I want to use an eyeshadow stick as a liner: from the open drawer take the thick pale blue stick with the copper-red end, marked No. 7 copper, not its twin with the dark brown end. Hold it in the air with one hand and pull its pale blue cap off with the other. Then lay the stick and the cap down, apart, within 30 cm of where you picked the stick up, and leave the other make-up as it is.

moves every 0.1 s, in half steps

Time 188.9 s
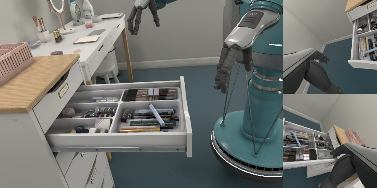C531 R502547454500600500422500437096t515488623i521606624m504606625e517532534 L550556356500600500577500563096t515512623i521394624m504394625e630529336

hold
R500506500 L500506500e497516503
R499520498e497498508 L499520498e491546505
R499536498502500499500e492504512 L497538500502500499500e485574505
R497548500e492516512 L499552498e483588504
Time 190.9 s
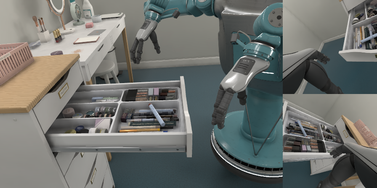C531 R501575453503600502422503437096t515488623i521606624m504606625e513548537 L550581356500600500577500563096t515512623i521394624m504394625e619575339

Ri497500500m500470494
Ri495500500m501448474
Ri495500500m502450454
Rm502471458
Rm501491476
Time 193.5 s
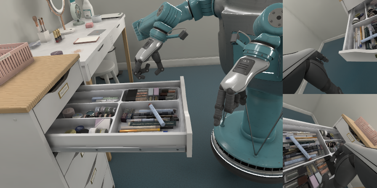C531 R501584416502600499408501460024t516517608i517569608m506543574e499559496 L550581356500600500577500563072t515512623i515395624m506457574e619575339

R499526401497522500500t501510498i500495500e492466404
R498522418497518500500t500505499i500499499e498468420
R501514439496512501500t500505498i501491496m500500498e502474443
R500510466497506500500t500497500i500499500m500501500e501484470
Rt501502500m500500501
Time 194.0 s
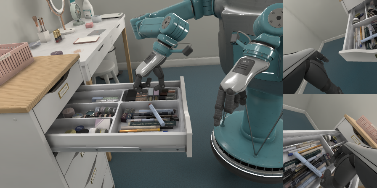C531 R500588400501600497404500471013t517526606i518563606m506543573e499551477 L550581356500600500577500563072t515512623i515395624m506457574e619575339

Rt501505499i501496499m500500501
Rt500499500i500501500
R500500500t500501500
hold
hold
hold
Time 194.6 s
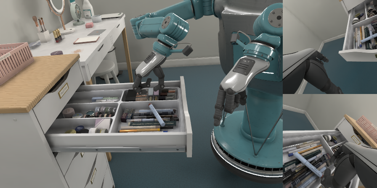C531 R500588400501600497404500471012t517528606i518566607m506543574e499551477 L550581356500600500577500563072t515512623i515395624m506457574e619575339

hold
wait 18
R500516500e498496501
R499532498e498494504
R499550498498502501500e501508504
R500558497
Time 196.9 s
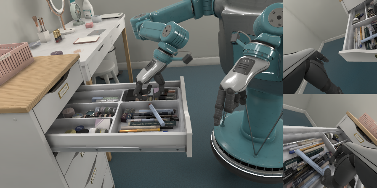C531 R500596399501600496404500472011t517528606i518566607m506543574e499551477 L550581356500600500577500563072t515512623i515395624m506457574e619575339

R502556499
R500542497
R500532500
R500526500
R501518502
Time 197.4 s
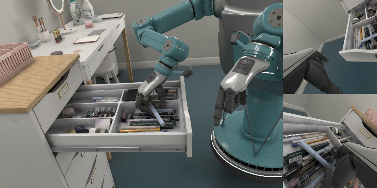C531 R500606399501600496404500472011t517528606i518566607m506543574e500556478 L550581356500600500577500563072t515512623i515395624m506457574e619575339

hold
hold
Rt500502500i500498500
Rt500505500i500496500
hold
Ri500496500
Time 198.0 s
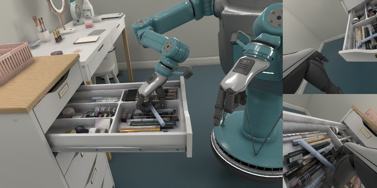C531 R500607399501600496404500472006t517532606i518563607m506543574e500557478 L550581356500600500577500563072t515512623i515395624m506457574e619575339

Ri500496500
Rt500501500i500496500
Rt500502500i500495500
Rt501503498i501496498
Rt502514492i503487491m500500498
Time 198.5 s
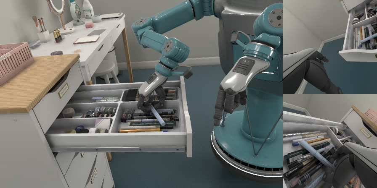C531 R500606399501600496404500472002t517534606i518559608m506543574e500557478 L550581356500600500577500563072t515512623i515395624m506457574e619575339

Rt503523485i505479484m500500497
Rt503525483i505477483m500500497
Rt504525484i505476483m500500497
Rm500500497
Ri506476482m500500497
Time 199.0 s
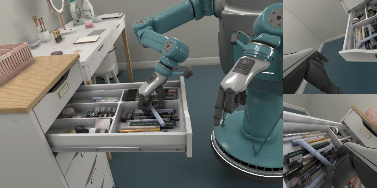C531 R500606399501600496404500472000t518537605i519558607m506543569e500557478 L550581356500600500577500563072t515512623i515395624m506457574e619575339

Rt504524483i506476481m500500497
hold
Rm500500497
hold
hold
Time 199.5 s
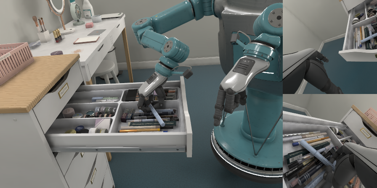C531 R500606399501600496404500472000t518537605i518558607m506543565e500557478 L550581356500600500577500563072t515512623i515395624m506457574e619575339

Rm500501498
hold
R499498498 L498500501t500498501i500508502
R499482498 L490496503502504499500t500493502i500513502e493486495
R500464500498498504500 L477490507502506499500t500488501i500516497e485470489
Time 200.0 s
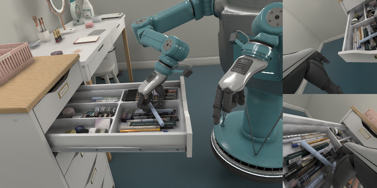C531 R500604399500600496404499472000t518537605i518558607m506544563e500556478 L549580357500600501579499562063t515508624i515405626m506457574e619574339

R504450502495498515500 L461484512503512497500t500488501i500512494e474454488
R507444502494500526500e494460490 L445478518505516496500t500490500i500510487e462444490
R508444501492500533500e493446482 L434474522506520495500i501511486e455436494
R513452502490500535500e497450479 L430472523506520495500t500498497i501510489e453434501
R518462503492498533500e501458473 L427472525506522495500t500495493i501510495e449446514
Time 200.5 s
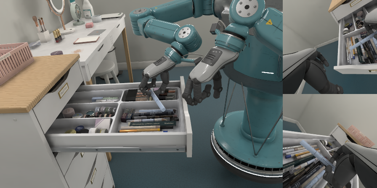C531 R502590399475596488408472472000t518537605i518558607m506544563e498546475 L533574362506600504587493549040t515495624i516425608m506457574e608559337

R520466502493498535500e506460466 L428472527507522496500t501490485i501509499e445460525
R520468502492500533500e507462462 L433476536507520496500t501489484i501505500
R520468502490500535500e512460458 L438482548506518495500t501490488i501504500e446466535
R523468502492498533500e518442448 L450490556505516496500t500491495e456464532
R521472500493498532500e535402430 L463498558504512499500t501490499i500502500e465476530
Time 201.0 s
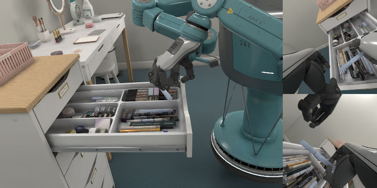C531 R506582399449584481420445474000t518537605i518558608m506544563e501534464 L518570373512599508593486534021t517480607i518433608m506457574e594549345

R514478501494500526500e547394431 L476502549503508500500t500499499i500503499
R508482503496500520500e545418445 L487504534t501492497i502511495m500500497
R503490503498500510500i506475479m500501500e528458471 L494504518500502500500t500499500i499500500m500500499
L497504505500502500500t500498500i499497501m500500501
R500498500 L498498501t500499501
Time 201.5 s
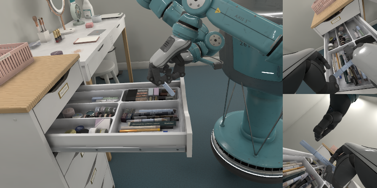C531 R507578400437574478430433476000t518537605i519558607m506545563e509517453 L514570381512599509595486529013t517474606i518435607m506457574e590547350

hold
L502502499
L500516500
L500532500498502501500
L503542500
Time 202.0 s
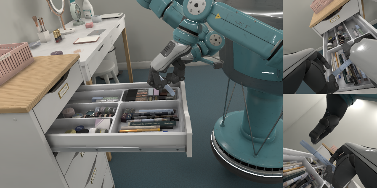C531 R507578400437574478430433476000t518537605i519558607m506545563e509517453 L515575381512599508595486529012t517472606i517434607m506457574e591549349

L503538500
L501524502
L501510502
hold
Lt500498500i500502500
Lt500495500i500504500
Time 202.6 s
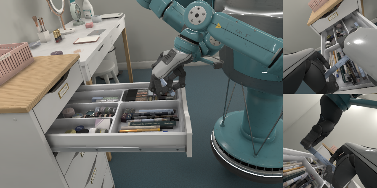C531 R507578400437574478430433476000t518537605i519558607m506545563e509517453 L515579381512599508595486529011t517472606i517434607m506457574e592553349

Li500505500
Li501505500
Li501505500
Lt501498500i501505500
Lt500503500i500505500
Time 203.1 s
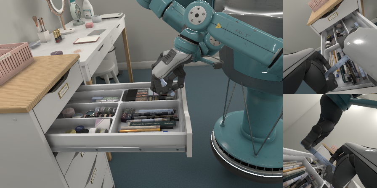C531 R507578400437574478430433476000t518537605i519558607m506545563e509517453 L515579381512599508595486529003t517467607i519441608m506457574e592553349

Lt501493495i501508495m500500499
Lt502481488i503516488m500500497
Lt504472481i506522481
Lt504475484i505522483m500500497
Rt503524484 Lt504474484i505524482m500500497
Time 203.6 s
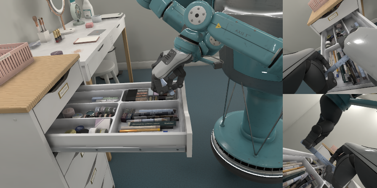C531 R507578400437574478430433476000t519537605i519558607m506545563e509517453 L515579381512599508595486529000t518464604i519443606m506457571e592553349

Lt504475484m500500497
Lm500500497
hold
Li506525480m500500497
L500500494
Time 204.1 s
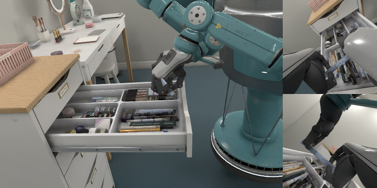C531 R507578400437574478430433476000t519537605i519558608m506545563e509517453 L515579381512599508595486529000t518464605i519443607m506456566e592553349

L502500487m500500497
L504500483
L506500479
L506502476m500499498
L507502471
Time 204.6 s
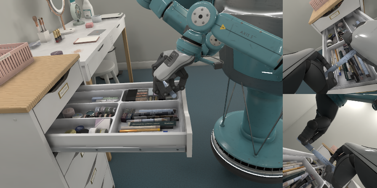C531 R507578400437574478430433476000t519537605i519558608m506545563e509517452 L516579377512599508595486528000t518464605i519443607m506456563e594553347

L508500469
L513500457
L517502443
L519502436
L516500442
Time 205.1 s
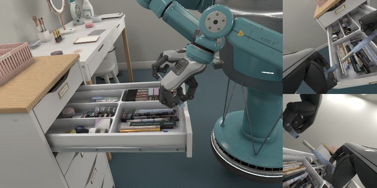C531 R507578400437574478430433476000t519537605i519558608m506545563e509517453 L520579363512599508595486529000t518464605i519443607m506455563e600554341

L512500456
L508500475
hold
L500500500
hold
Rt502523485i506475478
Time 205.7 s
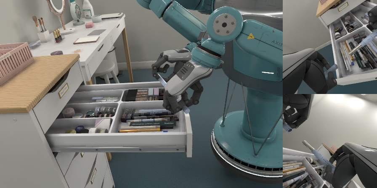C531 R507578400437574478430433476000t519537605i519558608m506545563e509517453 L521579359512599508595486529000t518464605i519443607m506455563e603554339

R497504500502500493500
R493508501504500486500e495486515 L500500500
R487512500506500476500e495472525 Le500492497
R486518499507498468500e490476538
R484518500507498462500
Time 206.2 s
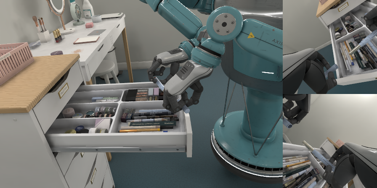C531 R505581400453586481418449473000t519537605i519558607m506545563e508513458 L521579359512599508595487529000t518464605i519443607m506455563e603553339

R484522500509498461500e471508559
R483522499509498461500e471516559
R482520500507500462500
R482522500507500462500
R483528499509498464500
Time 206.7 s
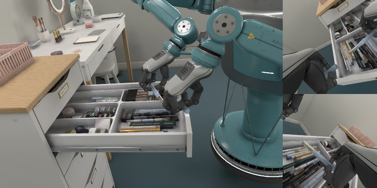C531 R502588400486598488406483469000t519537605i519558607m506545563e501515472 L521579359512599508595486529000t518464605i519443607m506455563e604553339

R484548500508498467500
R487568500506498474500 Lt503476484i506525479
R493570501503500485500
R497558500500500494500
R500542500
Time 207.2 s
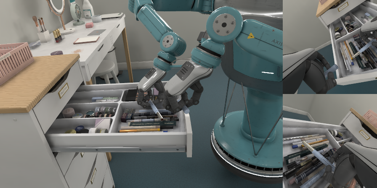C531 R500602400503600492405500468000t519537605i519558607m506545563e499524474 L521579359512599508595486529000t517464605i519443607m506455563e603553339

R500530500t501519489i505479483
R501518502t500508496i502490494
Rt500499500i500499500
Rt500499500i500501500
Rt501498500i500502500
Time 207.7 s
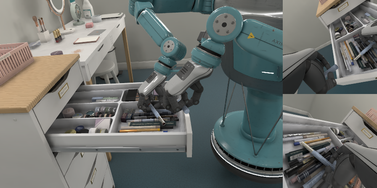C531 R501606400503600492405500468003t519535606i518560608m506545563e499527473 L521579359512599508595486529000t517464605i519443607m506455563e604553339

Rt500498500i500502499
R498500501t500495500i499505499m500500501
Rt499492501i499507500m500499505
Rt498493501i499505500m500500506
Rt498494501i500502500m500500506
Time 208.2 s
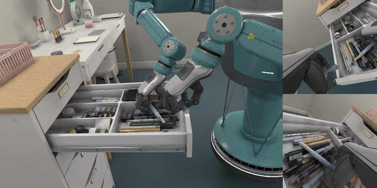C531 R500606400502600492405500468013t519528606i517567607m506545568e499527473 L521579359512599508595486529000t517464605i519443607m506455563e603553339

Rt497496501m500500505
Rm500499504
Rm500499503
Rm500499502
hold
Rt498499500m500500501 L498500501
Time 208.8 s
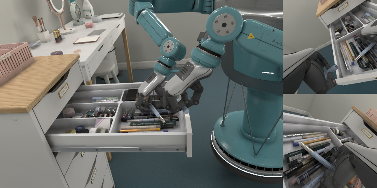C531 R500606400502600492405500468014t518526606i518567607m506543574e499527473 L521579359512599508595486529000t517464605i519443607m506455563e603553339

R500486503t497499500 L487504509498502501500
R501468504 L470510520498504504500t504476485i506525478
R500444516e501462526 L449518536497506505500
R498428528t500501500e503450540 L434526546498506507500
R496432551t502502500 L422528553498508510500
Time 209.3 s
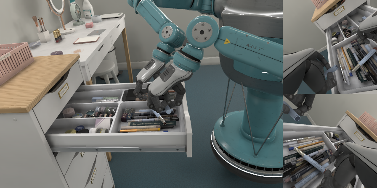C531 R500596403502600492405500468015t515526606i518567607m506544574e499520478 L511583365509599506596490525000t516464605i519443607m506455563e596554345

R496442569 L420530555496508511500
R495452578 L420534555495508510500
R495456578 L422538553495508510500e454494563
R498466562 L437554543498508510500e465488548
R498476544 L455566530498506507500e479490534
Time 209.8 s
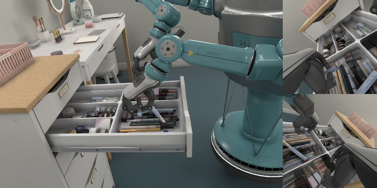C531 R499582423502600491405499468013t517527606i518567607m506544574e500514501 L490595380501600503598498517000t516464605i519443607m506455563e584553361

R500488521 L478562514e489496518
L491548502500500503500e498500504
R500500500 L499534498e502502499
L502526499t505480489i505521483e502502499
L500516500t502492497i502510495
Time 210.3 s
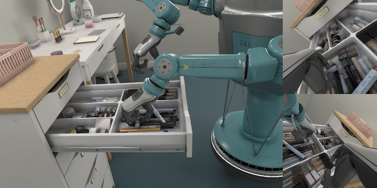C531 R499582425502600492405500468013t517527606i518567607m506544574e500514504 L488606381500600502599500517000t516464605i519443607m506455563e582553363

R499500498 Lt500501500i500501500
Li500499500
Lt500501499i499498500
Lt500502499i500499499
Lt500505501i499495499m500500501
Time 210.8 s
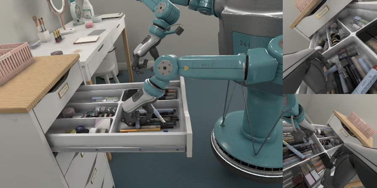C531 R499582424502600492405500468013t517527606i518567607m506544574e500514504 L488606381500600502599500517005t516467605i519440608m506455563e582553363

Lt501508502i499492499m500501506
Lt501506501m500502507
Lt501502500i499497500m500501507
Lt501499500m500500506
Li500501501
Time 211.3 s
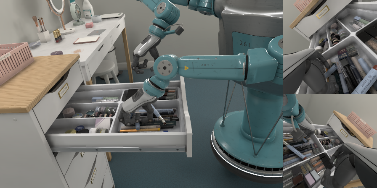C531 R499582424502600492405500468013t517527606i518567607m506544574e500514504 L488606381500600502599500517013t517473607i517433607m506457572e582553363

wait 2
Lm500500501
hold
L500488500
L500470500
L500446500
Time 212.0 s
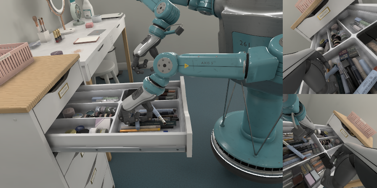C531 R499582424502600492405500468013t517527606i518567607m506544574e500514504 L488604381500600502599500517012t517472607i518434608m506457574e582552363

L500428500e497448487
L500420500e497440490
L500420500e498450494
L500436500e499464498
L500456500e500470500
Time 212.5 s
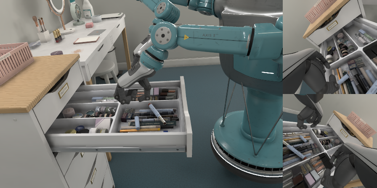C531 R499582425502600492405500468013t517527606i518567607m506544574e500514504 L488584381500600502599500517012t517472607i518434608m506457574e582539361

L500476500e500480500
hold
hold
hold
hold
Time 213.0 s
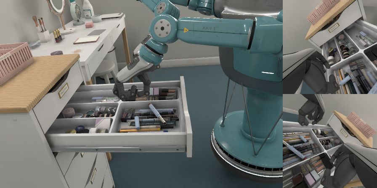C531 R499582425502600492405500468013t517527606i518567607m506544574e500514504 L488581381500600502599500517012t517472607i518434608m506457574e582537361

hold
hold
hold
hold
hold
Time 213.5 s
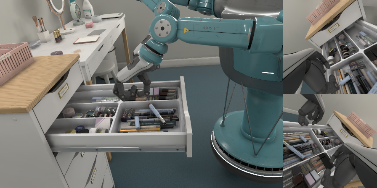C531 R499582425502600492405500468013t517527606i518567607m506544574e500514504 L488581381500600502599500517012t517472607i518434608m506457574e582537361

done
